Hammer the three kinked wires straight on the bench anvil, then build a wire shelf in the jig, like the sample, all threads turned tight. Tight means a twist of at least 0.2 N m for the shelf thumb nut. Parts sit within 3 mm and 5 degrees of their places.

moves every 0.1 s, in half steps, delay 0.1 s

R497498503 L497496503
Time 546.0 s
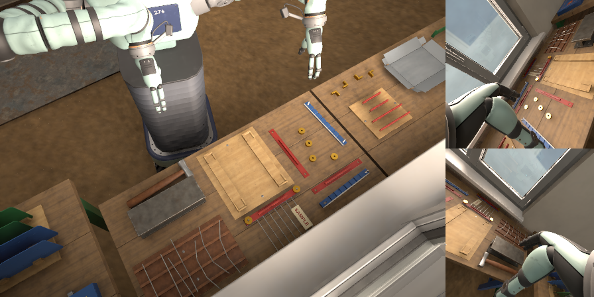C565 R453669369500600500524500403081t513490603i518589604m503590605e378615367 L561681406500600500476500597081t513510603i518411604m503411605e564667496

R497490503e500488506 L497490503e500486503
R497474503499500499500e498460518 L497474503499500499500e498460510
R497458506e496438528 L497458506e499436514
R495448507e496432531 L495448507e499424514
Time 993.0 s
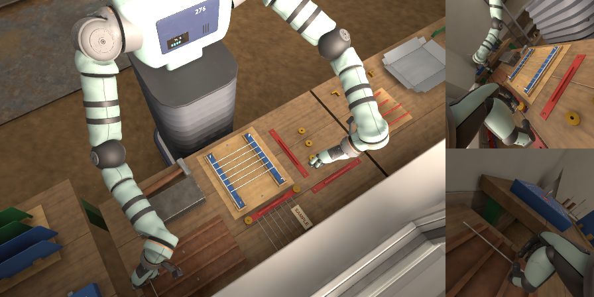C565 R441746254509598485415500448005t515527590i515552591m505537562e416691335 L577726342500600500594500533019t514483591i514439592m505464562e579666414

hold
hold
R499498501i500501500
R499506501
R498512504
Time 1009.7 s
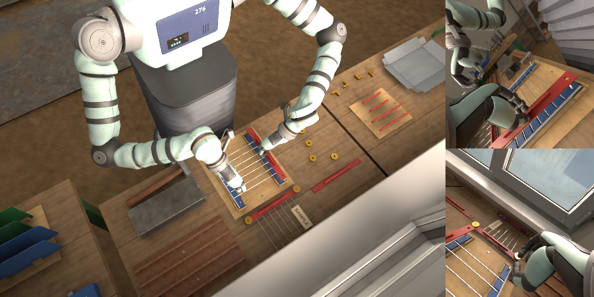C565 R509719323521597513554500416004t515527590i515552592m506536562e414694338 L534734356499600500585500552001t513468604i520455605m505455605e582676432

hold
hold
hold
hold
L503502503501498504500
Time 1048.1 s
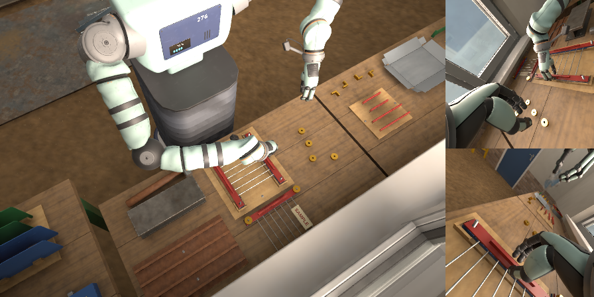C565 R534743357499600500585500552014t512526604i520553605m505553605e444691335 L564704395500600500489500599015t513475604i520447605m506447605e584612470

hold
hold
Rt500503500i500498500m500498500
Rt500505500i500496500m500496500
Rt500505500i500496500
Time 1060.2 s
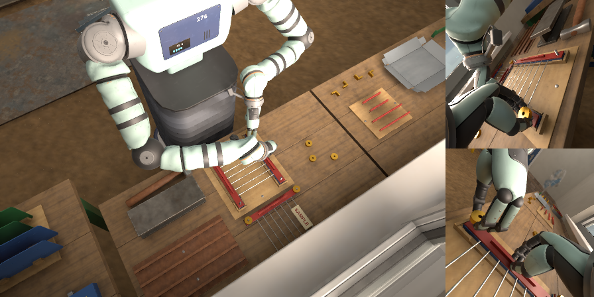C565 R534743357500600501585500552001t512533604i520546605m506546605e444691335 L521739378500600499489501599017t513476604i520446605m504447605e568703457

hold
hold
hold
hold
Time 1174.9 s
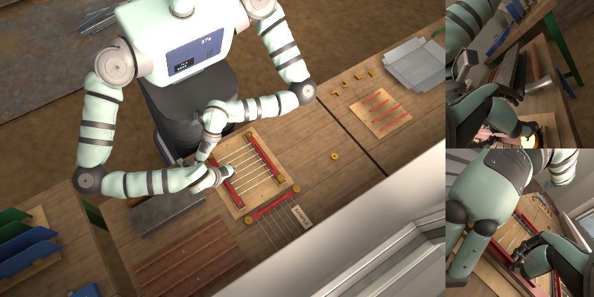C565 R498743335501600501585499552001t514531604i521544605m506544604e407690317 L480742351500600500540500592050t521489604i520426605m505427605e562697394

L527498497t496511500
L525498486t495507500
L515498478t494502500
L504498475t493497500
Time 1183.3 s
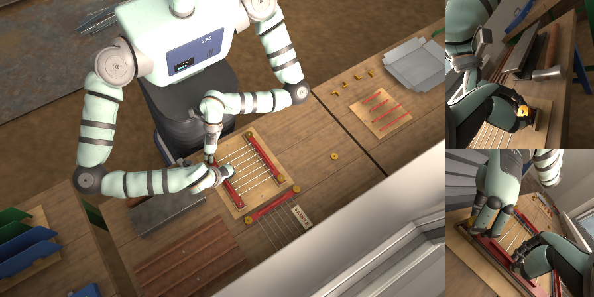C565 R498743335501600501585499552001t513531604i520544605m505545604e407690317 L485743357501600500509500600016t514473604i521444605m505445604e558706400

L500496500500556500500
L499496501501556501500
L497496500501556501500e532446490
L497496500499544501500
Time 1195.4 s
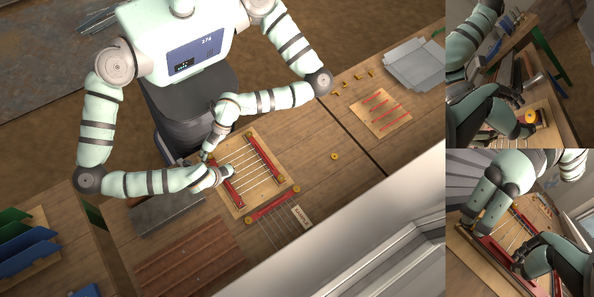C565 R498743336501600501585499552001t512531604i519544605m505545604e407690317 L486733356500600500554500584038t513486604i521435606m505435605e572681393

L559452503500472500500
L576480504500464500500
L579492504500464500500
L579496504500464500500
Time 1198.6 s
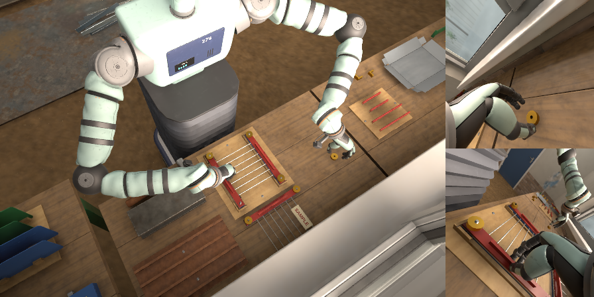C565 R498743336501600501586499552001t512531604i521543605m505544604e407690317 L599742358499600500405500532038t513486604i521435606m505435605e596671434

hold
hold
hold
hold
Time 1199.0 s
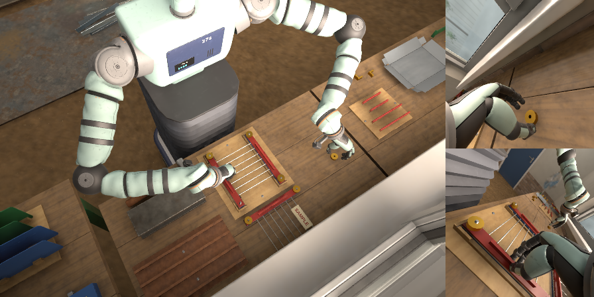C565 R498743335501600501586499552001t513531604i521543605m505544604e407690317 L599743358500600499405500532038t513486604i521435606m505435605e596672434

hold
L497496500
hold
Rt502520492i496488495m500494498
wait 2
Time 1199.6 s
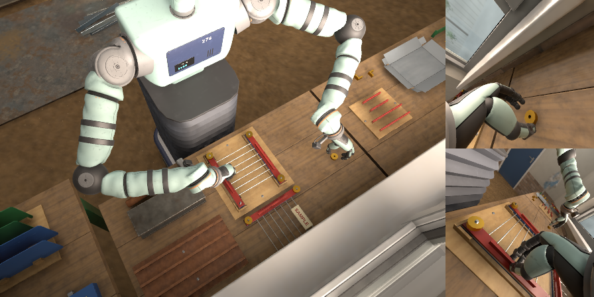C565 R498743335501600501586499552001t513531604i522543605m505544605e407690317 L598743358500600499405500532038t513486604i521435606m505435605e596672434

Ri493487493
hold
L499498501
L500508503
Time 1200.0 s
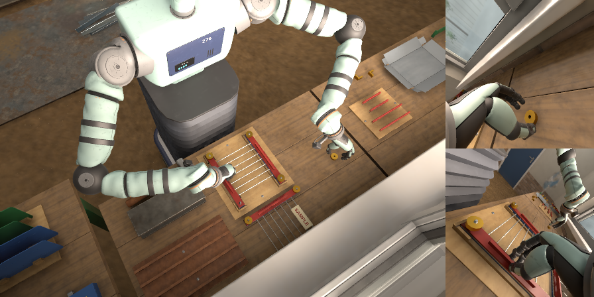C565 R499743335501600501586499552000t513530604i523542605m505544605e407690317 L599743358500600499405500532038t513486604i521435606m505435605e596672434

L503520503501500499500
L501522501
L499518501
L499510501
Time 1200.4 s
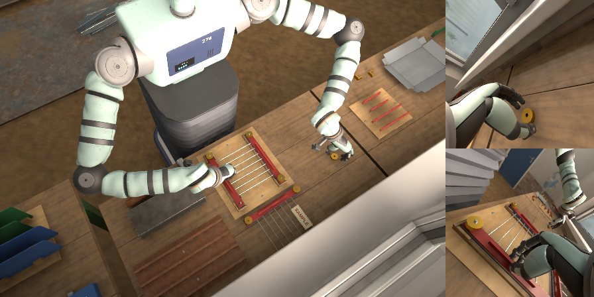C565 R499743335501600501586499552000t513530604i523542605m505544605e407690317 L599747358500600500405500532038t513486604i521435606m505435605e595675433

hold
Rt503521491i493487493m500495497
hold
hold
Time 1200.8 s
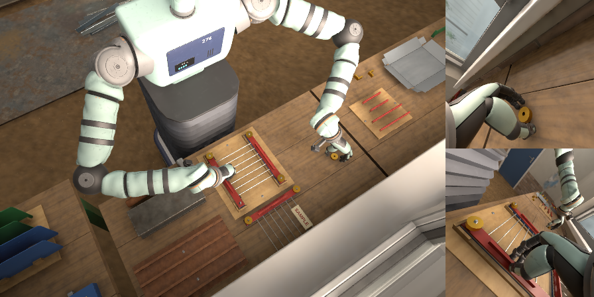C565 R499743335501600501586499552000t513530604i522543605m505544605e407690317 L599748358500600500405500532038t513486604i521435606m505435605e595675433

Ri497488495m500496498
hold
L499498501
Ri495487493
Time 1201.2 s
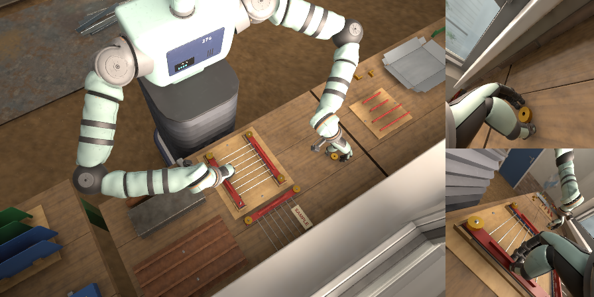C565 R498743335501600501585499552001t514531604i522543605m506544605e407690317 L599748358500600500405500532038t513486604i521435606m505435605e595675433

hold
hold
Lt499497501i499504500m500502501
Lt499495501i499506500m500504501
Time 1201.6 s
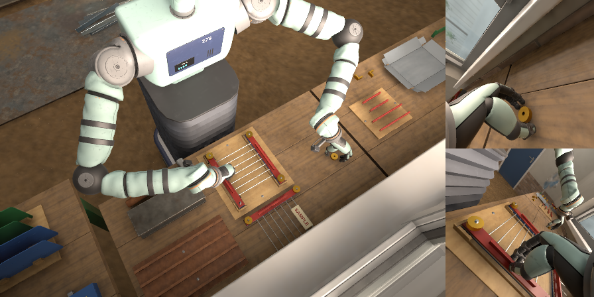C565 R498743335501600501585499552001t513531604i521543605m506544605e407690317 L599748359500600500405500532038t513486604i520435606m505435605e595675433

Lt500495500i500506500m500505500
Lt500494500i500506500m500506500
Lt500494500i500506500m500506500
Lt500495500i500506500m500505500
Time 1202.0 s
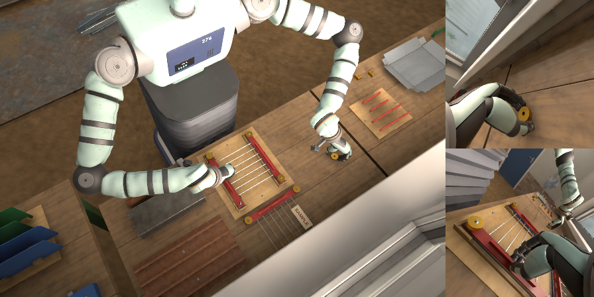C565 R498743335501600501585499552001t513531604i520543605m506544605e407690317 L599749359500600500405500532027t513481605i520442606m505441605e595675433

Li500506500m500506500
Lt500500499i500501500m500506500
Lt500493498i499504499m500502499
Lt502481495i499508497m500505497
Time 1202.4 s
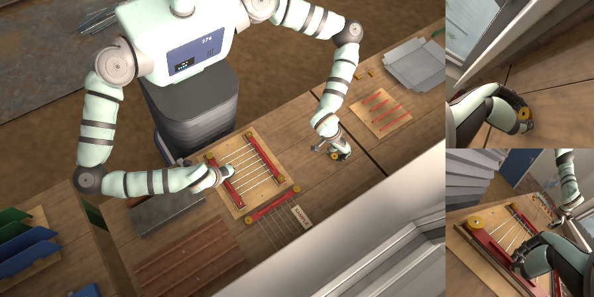C565 R498743335501600501585499552001t513531604i520543605m506544605e407690317 L599748359500600500405500532021t513480605i520446606m505447606e595675433

Lt502477493i499511496m500507496
hold
L499494501m499509496
L499476501
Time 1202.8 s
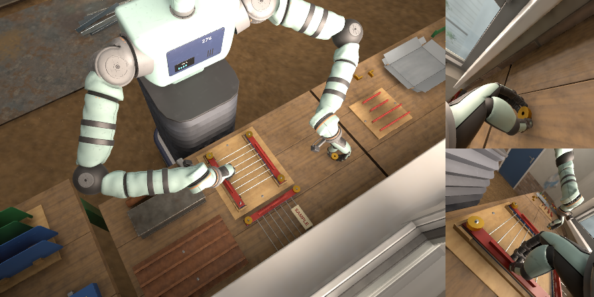C565 R498743335501600501585499552001t513531604i520543605m506544605e407690317 L599749359500600500405500532017t512476604i521447605m506446605e595675433

L499456501i497510497e506474500
L499432501e508460503
L496412498500502500500e510454508
L478410490500510500500t503478492i498512496m500510496e506458500
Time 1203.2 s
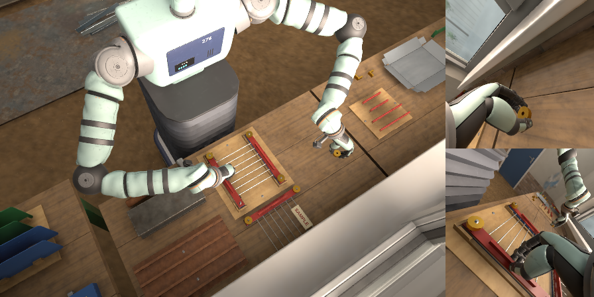C565 R498743335501600501585499552001t513531604i520543605m506544605e407690317 L599737359500600500405500532017t512476604i520447606m505446605e597667435

L460422480500522500500t503475491i498514495m500511495
L445452472500530500500t503473489i498515494m500513494
Ri496488494m499495497 L436480469500534500500
L434494468501538501500i497514495
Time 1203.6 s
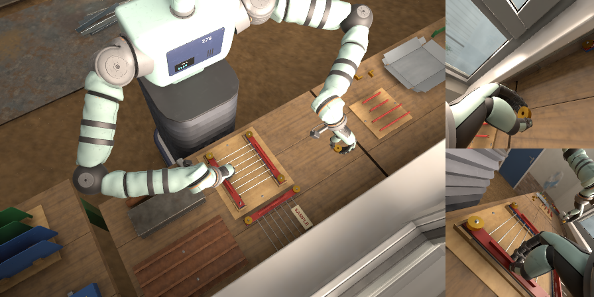C565 R498743335501600501585499552001t513531604i520544605m506545605e407690317 L589724354501600500413501548017t513476604i521448605m505446605e597663432

L434498468501538501500
Rt504520492i499489496 L432498467500536500500
L432498467499536501500
L434498468499538501500
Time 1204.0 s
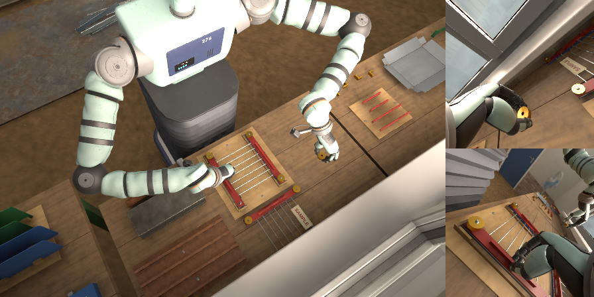C565 R498743336501600501585499552001t513531604i517544605m506545604e407690317 L576724347500600500427500569017t512476604i520447606m506446605e596665427

L434496468500538500500e490508466
L435496467500536500500e488506463
L435496467499536501500e486510464
L434496468499536501500e483510464
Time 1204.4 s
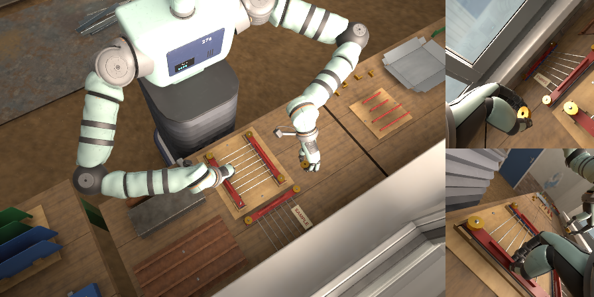C565 R498743335501600501585499552001t514531604i519544606m506545605e407690317 L562724339501600500450500587017t512476604i520447606m506446605e593667420

L434498468499538501500
L434496468500538500500
Rt502520492i498489495 L434498468501536501500
L435498467500536503500
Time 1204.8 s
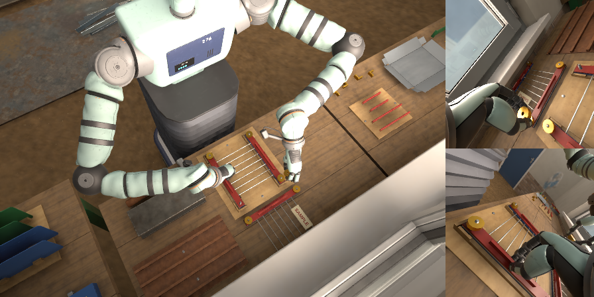C565 R498743335501600501585499552001t514531604i519544606m506545605e407690317 L547724332501600500477500597017t512476604i520447606m506446605e589669411

L434496468499536501500
L434496468499536501500
L434496468499538501500
L436496469500538500500
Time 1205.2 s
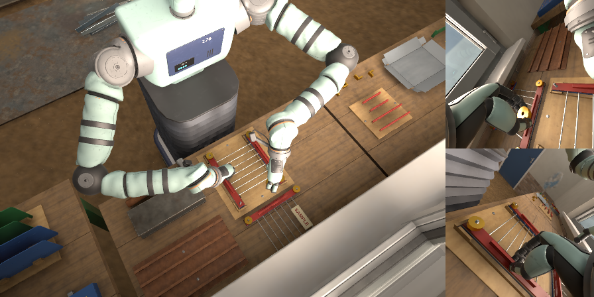C565 R498743336501600501585499552001t513531604i517544605m506545605e407690317 L530724323500600500508500600017t512476604i520447606m506446605e582671400

L436498469500536500500
L436502469499536501500
L440508473499534501500
L456522481499524501500
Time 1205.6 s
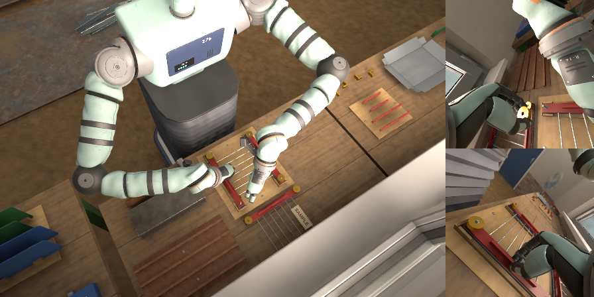C565 R498743336501600501585499552001t513531604i517544605m506545605e407690317 L516725316500600501536499593017t512476604i520447606m506446605e573673391

L474536489499514501500
L489540497
L499536501500502500500
L500520503
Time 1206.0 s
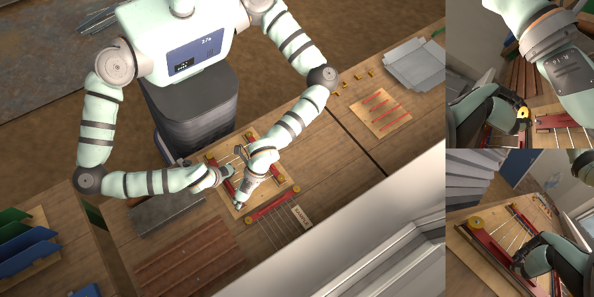C565 R498743335501600501585499552001t513531604i517544605m506545605e407690317 L511733313499600501545500590017t512476604i520447606m506446605e569678389

hold
hold
Rt501519492i500489495m499493497
hold
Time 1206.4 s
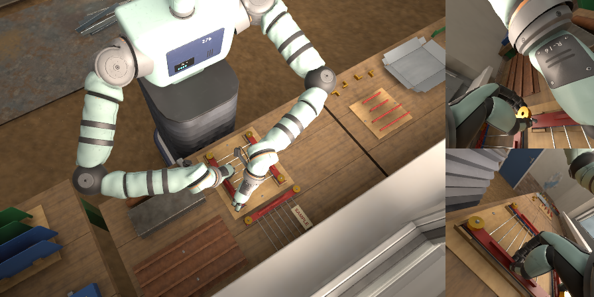C565 R498743335501600501585499552001t513531604i517544605m506545605e407690317 L511735314500600501545499589017t512476604i520447606m506446605e569679389

hold
hold
hold
hold
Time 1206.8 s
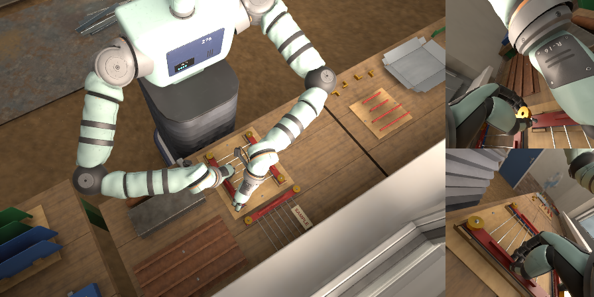C565 R498743335501600501585499552001t513531604i520544605m506545605e407690317 L511735314500600501545499589017t512476604i520447606m506446605e569679389

L503496503
hold
L500498503
hold
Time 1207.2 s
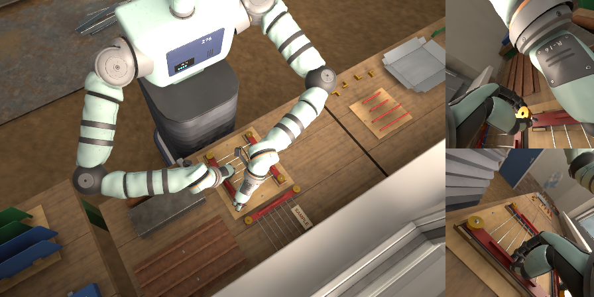C565 R498743335501600501585499552001t513531604i520544605m506545605e407690317 L511735314500600501545499589017t512476604i520447606m506446605e569679390

hold
L503502503497500500500
L503508503
L501510504
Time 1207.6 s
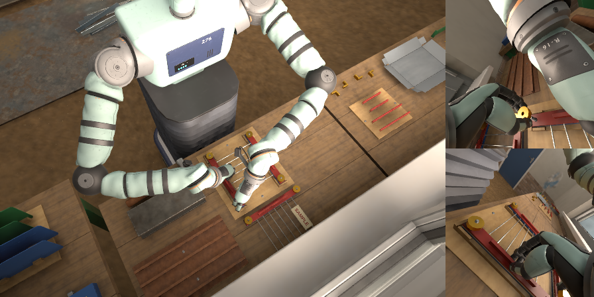C565 R498743335501600501585499552001t513531604i520544605m506545605e407690317 L511736314500600500545500589017t512476604i520447606m506446605e569679390

L501510504
hold
hold
hold
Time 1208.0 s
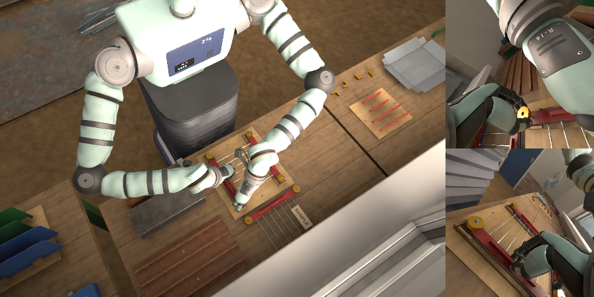C565 R498743335501600501585499552001t513531604i520544605m506545605e407690317 L512738314500600500545500589017t512476604i520447606m506446605e569681390

hold
hold
hold
hold
L499500501499500499500
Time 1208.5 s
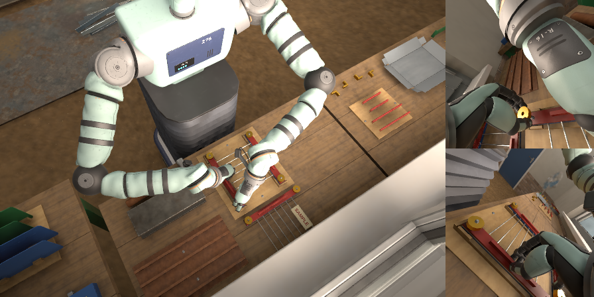C565 R498743335501600501585499552001t513531604i520544605m506545605e407690317 L512738314500600500545500589017t512476604i520447606m506446605e569681390

L499502501
Rt502519492i497490496 L499502501
L501502501
L501502501e499498499
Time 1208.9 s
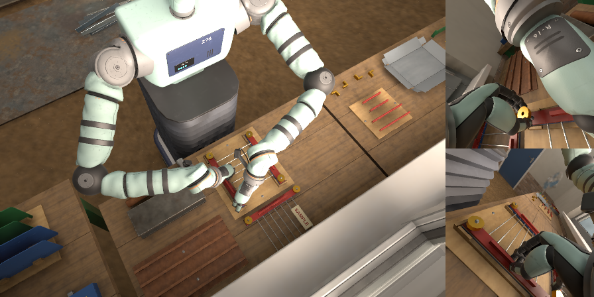C565 R498743335501600501585499552001t513531604i520544605m506545605e407690317 L511739314500600499545501589017t512476604i520447606m506446605e569682390

L500502503e497498497
L500500503e499500499
hold
hold
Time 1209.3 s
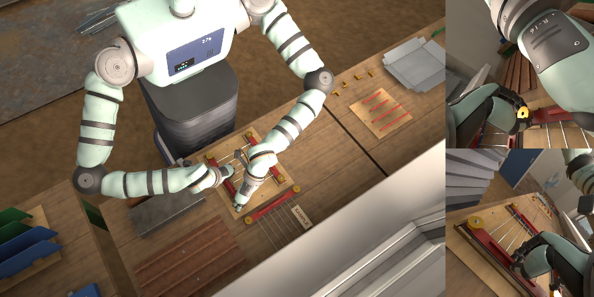C565 R498743335501600501585499552001t513531604i520544606m506545605e407690317 L511740314500600499545501589017t512476604i520447606m506446605e569681390

hold
hold
hold
hold
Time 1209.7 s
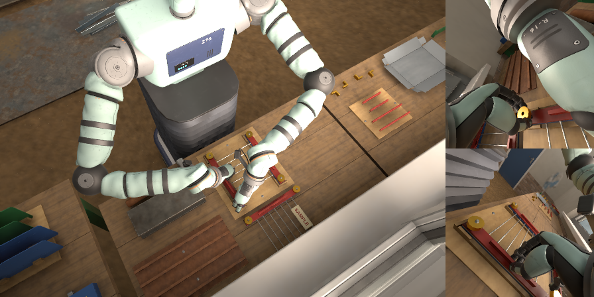C565 R498743335501600501585499552001t513531604i520544606m506545605e407690317 L511740314500600499545501589017t512476604i520447606m506446605e569681390

L499506501
L500512503500504500500
L500508503500526500500
L500500503500550500500
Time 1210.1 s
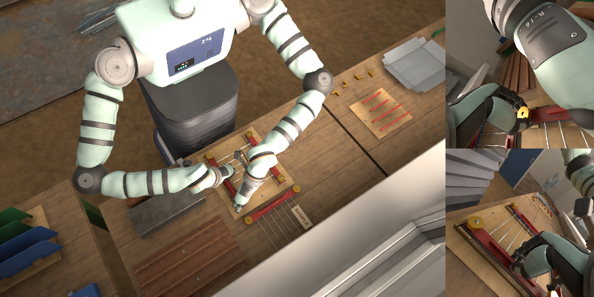C565 R498743335501600501585499552001t513531604i520544606m506545605e407690317 L511741314500600499546500589017t512476604i520447606m506446605e568682390

L500496503500562500500
L500498500500564500500
L499498501499564499500
L500496503499560499500
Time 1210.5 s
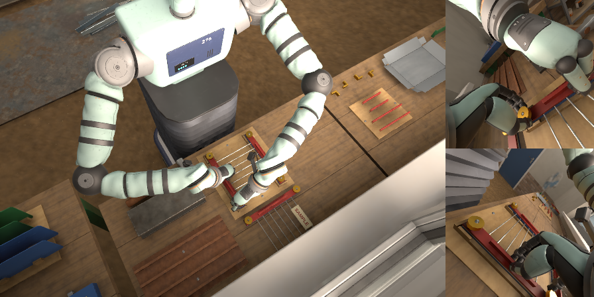C565 R498743335501600501585499552001t513531604i520544606m506545605e407690317 L511742314500600500579500562017t513476604i520447606m505446605e566682388

L500496503500538500500
hold
hold
hold
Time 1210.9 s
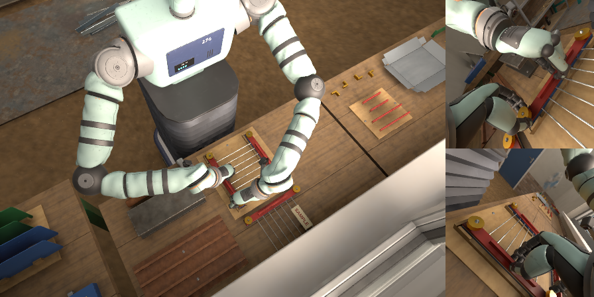C565 R498743335501600501585499552001t513531604i520544606m506545605e407690317 L511742314500600499593500537017t513476604i520447606m505446605e562684386

hold
hold
hold
hold
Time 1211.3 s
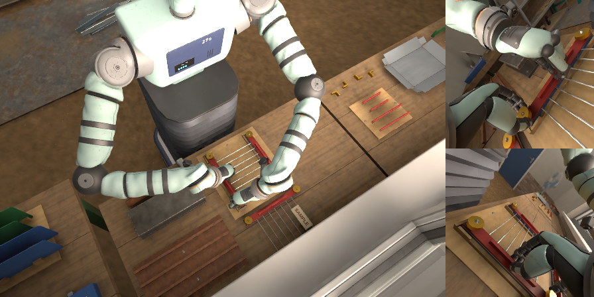C565 R498743335501600501585499552001t513531604i520544606m506545605e407690317 L511742314500600499593500537017t513476604i520447606m505446605e562684386

Lt501482494i499509497m499508497
Lt500496499i500502499m500502499
Lt500501500i500499500m500499500
Lt500501500i500499500m501499500
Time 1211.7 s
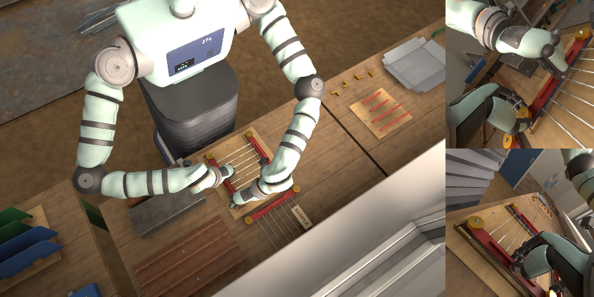C565 R498743335501600501585499552001t513531604i520544606m506545605e407690317 L511742314500600499593500537019t513478605i520446606m505446605e562684386

L500498503t500501500i499498500m500498500
Lt500501500i500497500m500497500
Lt500505500i500493500m500493500
Lt500511499i500489500m500489500
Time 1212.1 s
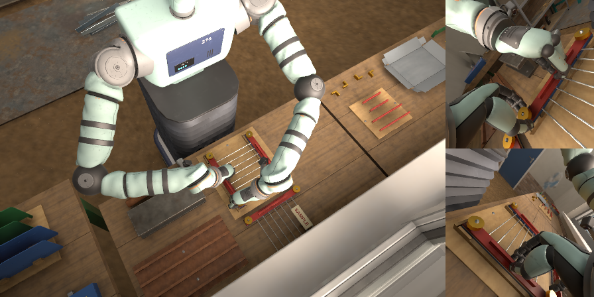C565 R498743335501600501585499552001t513531604i520544606m506545605e407690317 L511742314500600499593500537023t513479605i520444606m505444605e562684386

Lt500514500i500485500m500485500
Lt500512500i500488500
Lt500507500
hold
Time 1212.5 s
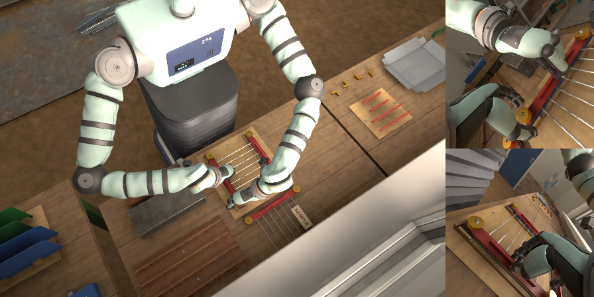C565 R498743335501600501585499552001t513531604i520544606m506545605e407690317 L511742314500600499593500537053t513494605i520428606m505428605e562684386

L497496500
L487496495
L482494492
L484496488
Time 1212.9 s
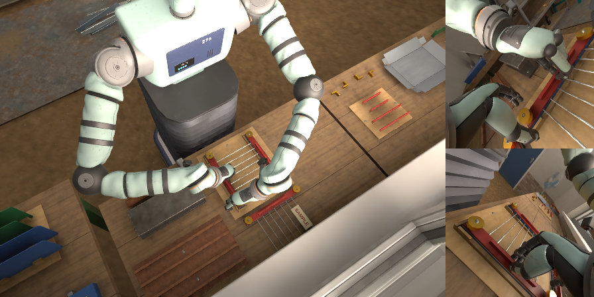C565 R498743335501600501585499552001t513531604i520544606m506545605e407690317 L510742313500600499593500537056t513495605i520427606m505427605e560684385

L488498484500496500500
L488496475500482500500
L486496472500474500500t500499500
L478496482499484501500t500497500
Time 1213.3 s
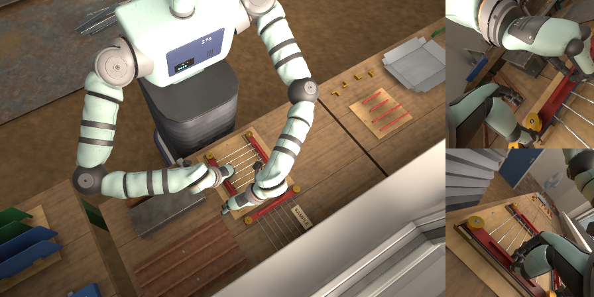C565 R498743335501600501585499552001t513531604i520544606m506545605e407690317 L507742309500600500591500542058t513498604i520427606m505427605e556683382

Rt503519492 L473496494499494501500t500495500
L473496506t502493501
L475496517t504493501
L485498528t507495501
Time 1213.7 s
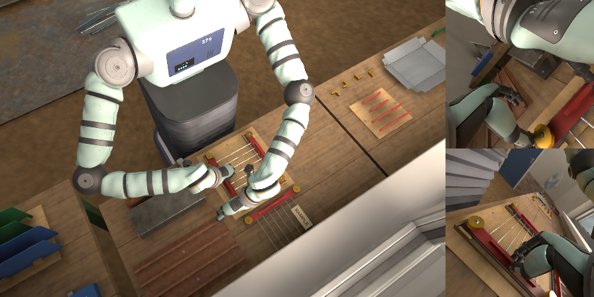C565 R498743335501600501585499552001t514531604i520544606m506545605e407690317 L502741306500600499587500549056t506495604i520427606m505427605e553683381

L497498532t509498501
L511498530t509502500
L520500525t506505500
L528500513t503508500
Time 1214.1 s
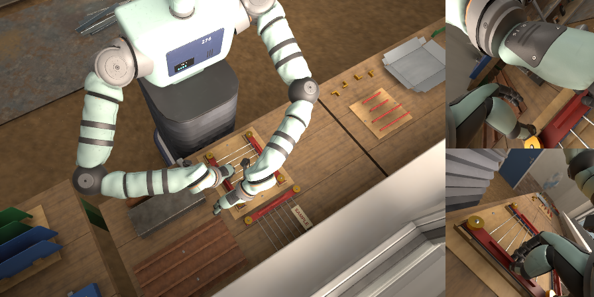C565 R498743335501600501585499552001t514531604i520544606m506545605e407690317 L501741311500600499587500549048t514487605i520426606m505427605e558683383

L530498500t500509500
L526498490t496510500
L518498481t494508499
L505498476t493505499
